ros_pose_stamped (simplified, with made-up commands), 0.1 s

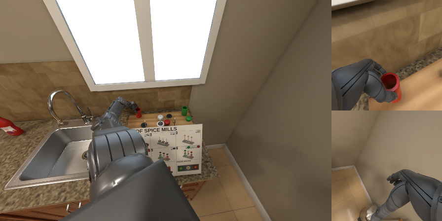R 430 -199 1472, 0 0 -100, 100 0 0, 81, tips 13 -10 103, 18 89 104, 3 90 105, -11 90 102, -24 88 86. L 261 787 1004, 37 -20 -91, -46 -89 0, 28, tips 12 -11 105, 13 -66 105, 6 -37 53, -9 -34 48, -18 -34 43. Base. Head 58 42. Camera 97 74 1618, 39 63 -67, 85 -53 0
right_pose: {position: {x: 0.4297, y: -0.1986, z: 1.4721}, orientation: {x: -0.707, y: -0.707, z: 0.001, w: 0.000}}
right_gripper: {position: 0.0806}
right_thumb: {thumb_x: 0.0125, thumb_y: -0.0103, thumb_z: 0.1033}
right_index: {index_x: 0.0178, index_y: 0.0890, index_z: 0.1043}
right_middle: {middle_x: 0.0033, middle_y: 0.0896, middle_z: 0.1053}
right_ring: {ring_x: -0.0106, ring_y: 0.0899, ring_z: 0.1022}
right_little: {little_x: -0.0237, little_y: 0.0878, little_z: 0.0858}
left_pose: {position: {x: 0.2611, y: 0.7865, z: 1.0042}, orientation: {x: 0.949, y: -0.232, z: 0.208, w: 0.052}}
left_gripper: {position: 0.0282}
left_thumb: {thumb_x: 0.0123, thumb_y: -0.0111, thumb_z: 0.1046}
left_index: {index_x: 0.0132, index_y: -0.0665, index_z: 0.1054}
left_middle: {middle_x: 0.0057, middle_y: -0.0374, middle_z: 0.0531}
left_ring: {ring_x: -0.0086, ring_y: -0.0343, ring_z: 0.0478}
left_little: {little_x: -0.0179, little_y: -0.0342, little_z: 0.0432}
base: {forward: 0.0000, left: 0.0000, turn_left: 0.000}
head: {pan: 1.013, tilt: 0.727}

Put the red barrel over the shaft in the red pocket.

right_pose: {position: {x: 0.4290, y: -0.1990, z: 1.4723}, orientation: {x: -0.707, y: -0.707, z: 0.000, w: 0.000}}
left_pose: {position: {x: 0.2716, y: 0.7652, z: 1.0299}, orientation: {x: 0.946, y: -0.244, z: 0.207, w: 0.055}}
left_gripper: {position: 0.0131}
left_thumb: {thumb_x: 0.0142, thumb_y: -0.0341, thumb_z: 0.1004}
left_index: {index_x: 0.0152, index_y: -0.0444, index_z: 0.1005}
left_middle: {middle_x: 0.0057, middle_y: -0.0375, middle_z: 0.0530}
left_ring: {ring_x: -0.0086, ring_y: -0.0353, ring_z: 0.0468}
left_little: {little_x: -0.0179, little_y: -0.0352, little_z: 0.0422}
